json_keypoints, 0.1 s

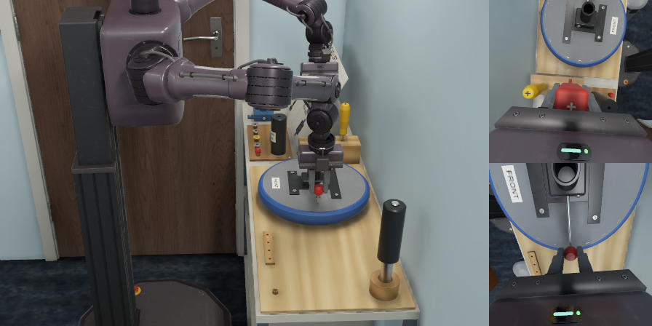R 486 -175 123, 0 0 -100, 100 -6 0, 25. L 545 177 210, -2 -34 -94, -100 5 0, 42. Base. Camera 179 -1620 1035, 7 87 -50, 100 -8 0
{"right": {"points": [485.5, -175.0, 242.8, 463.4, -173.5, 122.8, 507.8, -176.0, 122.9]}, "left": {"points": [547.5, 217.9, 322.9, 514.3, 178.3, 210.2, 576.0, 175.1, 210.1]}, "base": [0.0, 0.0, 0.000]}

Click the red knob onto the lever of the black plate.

{"right": {"points": [484.9, -175.0, 234.2, 475.2, -174.1, 114.1, 495.4, -175.2, 114.2]}, "left": {"points": [547.1, 218.0, 302.1, 519.1, 178.1, 189.4, 570.8, 175.5, 189.4]}, "base": [0.2, -0.1, 0.000]}
